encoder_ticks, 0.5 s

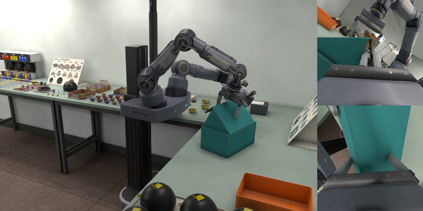R joints -14 48 -3 77 -10 73 -56, 501 -102 989, -26 8 -96, 93 -26 -27, 110. L joints 48 88 60 84 10 62 -73, 487 29 995, -13 -98 16, -72 20 67, 13. Torso joints 575. Base. Camera 958 -1512 1475, -51 81 -30, 85 53 -1
1893,2597,2013,2922,1937,2881,1410,110,2591,3045,2731,3000,2157,2754,1221,13,575,0,0,2048

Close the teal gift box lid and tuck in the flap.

1892,2600,2010,2923,1933,2875,1412,99,2621,3030,2726,2972,2154,2816,1225,12,575,0,0,2048
